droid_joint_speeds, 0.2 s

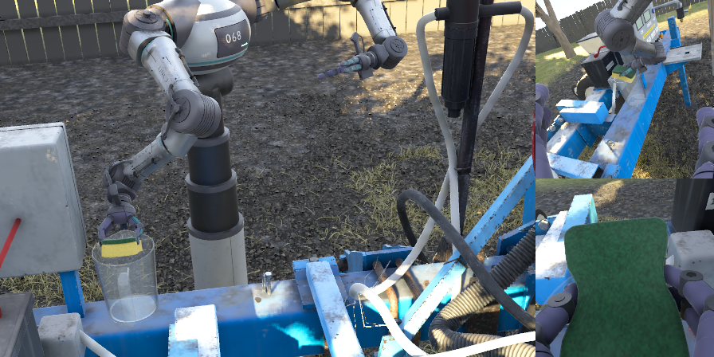R joints 65 13 -27 109 26 94 140, 191 -453 834, 67 -67 -31, -71 -71 0, 46, tips 0 -30 96, 8 26 97, -8 28 97. L joints 110 34 26 83 34 -83 -71, 320 98 1041, -34 -94 -7, -84 33 -42, 83, tips 0 50 96, 8 -49 97, -8 -49 97. Torso joints 372. Camera 1101 -1107 1475, -57 70 -44, 79 61 -5

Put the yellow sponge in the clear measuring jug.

[-0.11, 0.02, 0.07, -0.18, 0.03, -0.05, -0.06, 0.63, 0.000, 0.000, 0.000, 0.000, 0.000, 0.000, 0.000, 0.000, 0.000, 0.00, 0.00, 0.00, 0.00, 0.00, 0.00, 0.00, 0.00, 0.000, 0.000, 0.000, 0.000, 0.000, 0.000, 0.000, 0.000, 0.000, 0.000]
